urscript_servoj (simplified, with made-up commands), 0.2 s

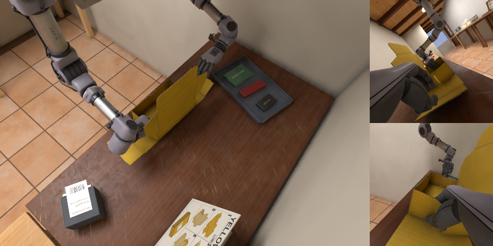R joints -4 0 87 51 -100 -82, 263 -122 821, -34 22 -91, 4 97 22, 0, tips 16 43 124, 21 56 125, 5 56 126, -11 55 121, -29 51 110. L joints -16 33 91 100 -80 -101, 271 266 870, 3 -46 -89, -7 88 -47, 18, tips 16 -36 122, 22 -69 125, 5 -69 125, -13 -69 121, -33 -70 109. Torso joints 693. Base. Camera 730 -384 1769, -31 38 -87, 72 69 5
right: servoj([-0.0773, 0.0060, 1.5149, 0.8894, -1.7427, -1.4302])
right: rq_move(255)
right: set_thumb([0.016, 0.043, 0.124])
right: set_index([0.021, 0.056, 0.125])
right: set_middle([0.005, 0.056, 0.126])
right: set_ring([-0.011, 0.055, 0.121])
right: set_little([-0.029, 0.051, 0.110])
left: servoj([-0.2710, 0.5831, 1.5962, 1.7372, -1.3876, -1.7603])
left: rq_move(207)
left: set_thumb([0.016, -0.036, 0.122])
left: set_index([0.022, -0.069, 0.125])
left: set_middle([0.005, -0.069, 0.125])
left: set_ring([-0.013, -0.069, 0.121])
left: set_little([-0.033, -0.070, 0.109])
set_torso([0.693])
set_base([0.000, 0.000, 0.0000])

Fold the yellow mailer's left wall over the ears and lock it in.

right: servoj([-0.0667, 0.0026, 1.4713, 0.8790, -1.7335, -1.4325])
right: set_thumb([0.016, 0.052, 0.120])
right: set_index([0.020, 0.048, 0.123])
right: set_middle([0.005, 0.051, 0.124])
right: set_ring([-0.012, 0.054, 0.121])
right: set_little([-0.029, 0.050, 0.110])
left: servoj([-0.2521, 0.5663, 1.4643, 1.7406, -1.4165, -1.8737])
left: rq_move(185)
left: set_thumb([0.015, -0.027, 0.124])
set_base([0.000, 0.000, 0.0002])
